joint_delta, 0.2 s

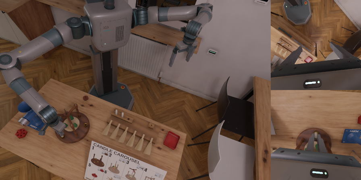R joints 85 71 -107 97 -94 68 80, 533 -528 92, 0 0 -100, -80 -59 0, 13. L joints 116 58 -96 117 109 -98 59, 499 317 406, 0 0 -100, 0 100 0, 128. Torso joints 786. Base. Camera 1081 -379 1185, -50 33 -80, 44 89 10

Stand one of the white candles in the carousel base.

R492497498495499490498496 L500500500499500500500500 B500500500
